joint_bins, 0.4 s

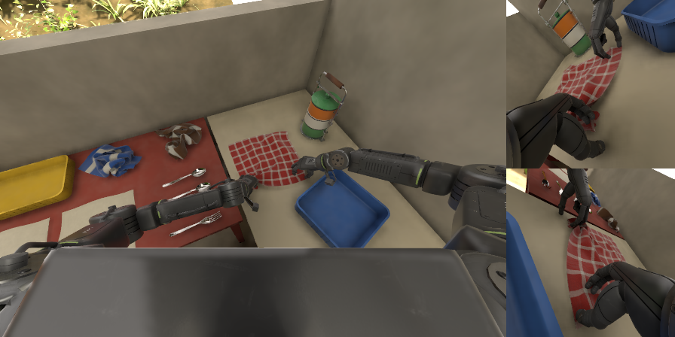R joints 59 56 -99 93 94 -24 -39, 458 -204 813, 0 0 -100, 44 90 0, 34, tips 12 16 104, 20 63 105, 5 62 105, -8 34 56, -18 33 50. L joints 27 30 -74 112 5 -66 54, 384 8 813, 0 0 -100, -90 44 0, 36, tips 12 -17 104, 19 -66 105, 5 -65 105, -8 -34 55, -18 -33 50. Torso joints 799. Base. Head 0 60. Camera 120 -1 1452, 50 0 -87, 0 -100 0

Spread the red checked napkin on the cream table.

126 132 129 129 132 128 122 155 128 122 128 128 133 128 128 134 128 128 128 128 128 128 128 126 130 127 132 126 127 129 169 129 134 128 129 121 128 128 120 128 128 128 128 128 128 128 128 128 128 128 128 128
